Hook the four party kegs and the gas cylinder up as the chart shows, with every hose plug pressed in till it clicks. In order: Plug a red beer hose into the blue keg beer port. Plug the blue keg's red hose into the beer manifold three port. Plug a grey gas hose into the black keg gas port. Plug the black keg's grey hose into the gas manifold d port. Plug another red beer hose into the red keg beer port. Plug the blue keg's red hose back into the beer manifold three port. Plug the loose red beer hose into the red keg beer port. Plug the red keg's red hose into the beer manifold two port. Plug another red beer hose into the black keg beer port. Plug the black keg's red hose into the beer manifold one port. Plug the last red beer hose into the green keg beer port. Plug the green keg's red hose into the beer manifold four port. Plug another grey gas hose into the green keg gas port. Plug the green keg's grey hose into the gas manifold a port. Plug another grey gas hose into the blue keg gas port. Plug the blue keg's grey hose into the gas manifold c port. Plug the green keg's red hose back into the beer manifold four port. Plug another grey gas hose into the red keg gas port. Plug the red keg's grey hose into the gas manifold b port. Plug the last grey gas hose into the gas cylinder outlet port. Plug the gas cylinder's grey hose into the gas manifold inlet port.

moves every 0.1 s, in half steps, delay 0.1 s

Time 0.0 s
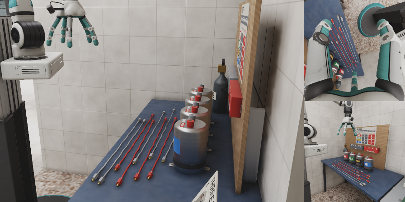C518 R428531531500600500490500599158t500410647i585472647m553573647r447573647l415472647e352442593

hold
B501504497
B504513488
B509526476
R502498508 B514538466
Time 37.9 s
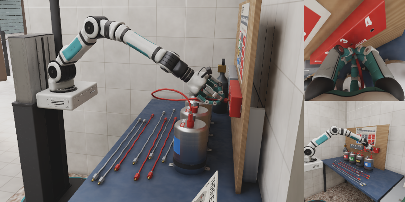C518 R572587531581557490445582518012t500488645i513496646m509512646r491512647l487497646e441521592

R525496495t500510494i485505491m489484488r512484488l515505490
R527496495499500498500t500508496i484504490m490484489r511484489l517503490
Rt500508495
hold
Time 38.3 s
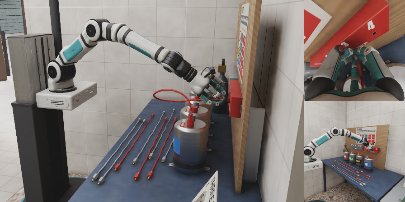C518 R575587531581558491444581518013t500490644i512498645m508514646r491514647l488498646e443524591

R511498498
R504498500
R500498500
R498498501
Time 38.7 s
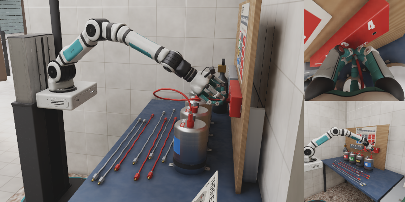C518 R575587531581558490444581517012t500489644i512497645m508513646r491513647l488497646e442524591

hold
Rm490485490l516505489
hold
hold
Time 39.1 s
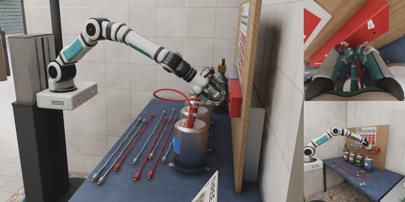C518 R575588531581557490445582517012t500488644i512497646m508513646r491513646l488497646e442523591

Rt500505497i492503495m495492495r506492495l508503495
Rt500500499i499500500m500499500r500499500l500500501
Rt500499500i501500500m500501500r500501500l499500500
Rr500501500
R500498500t500499500i501500499m501500499r500500499l500500499
Rt500498500m501500499r500500499l499499499
Rt500494501i505498500m503503500r497503500l495498500
Rt500489501i510496500m507507500r494507499l489495500
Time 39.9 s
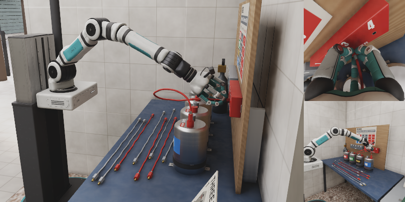C518 R575587531581557490445582517017t500486644i514496645m509515646r490515646l485496646e442523591

Rt500487502i513495501m509511501r491511500l487495501
Rt500486501i513495501m508511500r492510500l487495500
Rt500489501i511496501m506508501r494508501l490496501
hold
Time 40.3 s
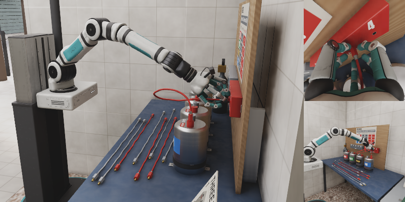C518 R575588531582557490445582517044t500472646i527491646m518525646r482525646l472491646e442523591

Rt500493501
Ri502499500
Rt500493502l499500500
Rt500493502
Rt500492503
hold
R496488500t500491503
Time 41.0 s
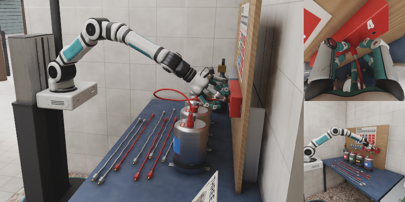C518 R574588531582557490445582517051t500468645i533489646m520528647r479528647l467489647e442523591

R486472499t500491503
R472452500t500491503
R460434503
R452424505t500503499
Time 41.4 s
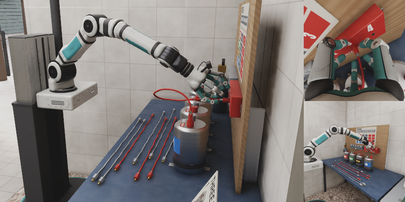C518 R570580531582557490445582517057t500459648i533489646m520528647r479528647l467489647e439519592

R451422508t500506498
R447440508489492504500
R438470509469480511500t500503499
R432492510458470515500
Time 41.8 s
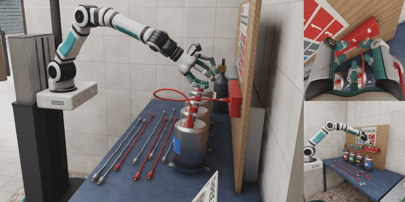C518 R559566532581558490443582509054t500464647i533489646m520528647r479528647l467489647e429509597

R432498510455466517500
R434498511455466517500
R437498511456466516500
R439498510456464516500
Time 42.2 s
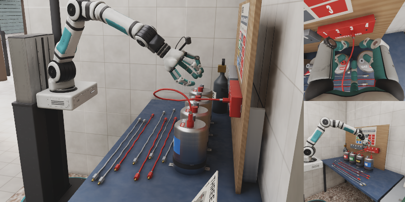C518 R545566535576564488437570467053t500465647i533489646m520528647r479528647l467489647e420502602

R439498510456464516500
R441498509456464516500
R441498509456462516500
R441498509458462515500
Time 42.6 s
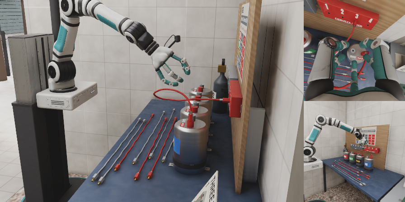C518 R531566537572568486444545430053t500465647i533489646m520528647r479528647l467489647e411497607

R441498509458462515500
R441498509459462517500
R441498509459462517500
R441498509459460517500
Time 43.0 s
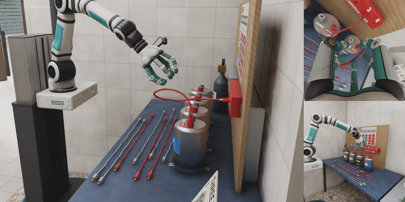C518 R518566539568572484465512407053t500465647i533489646m520528647r479528647l467489647e403494613

R439500510459460517500
R439502510460460519500
R441504509461460521500
R442506508463460520500
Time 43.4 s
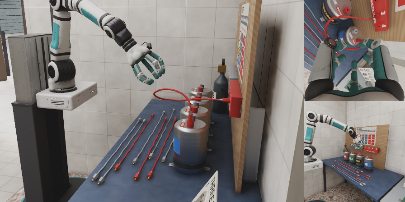C518 R505567541563575481496479402053t500465647i533489646m520528647r479528647l467489647e395491619

R442510508463458520500
R441514507464458521500
R443520506467458522500
R447526505468456524500
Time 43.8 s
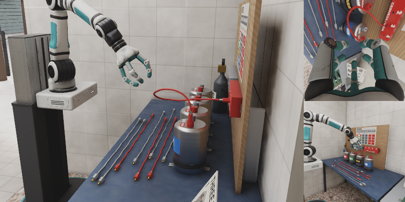C518 R492570542558579479531455416053t500465647i533489646m520528647r479528647l467489647e389490625

R449532504469456525500
R454536504473456525500
R460540503475454524500
R466546501476452526500
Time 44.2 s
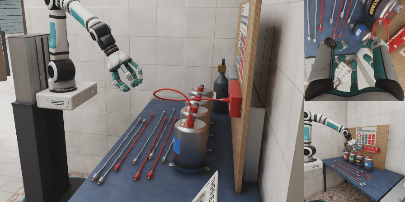C518 R482578543551584479565447445053t500465647i533489646m520528647r479528647l467489647e386490627

R472550500478452527500
R478552499480450526500
R484552496482448525500
R488552495484448524500
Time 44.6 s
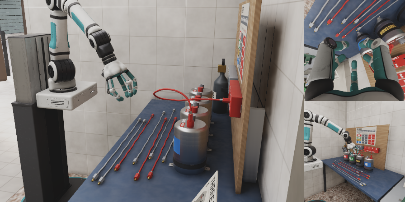C518 R476589544541589482588456483053t500465647i533489646m520528647r479528647l467489647e389490625

R493552495485448522500
R495552496487448521500
R497554495489446520500
R500554496488446519500
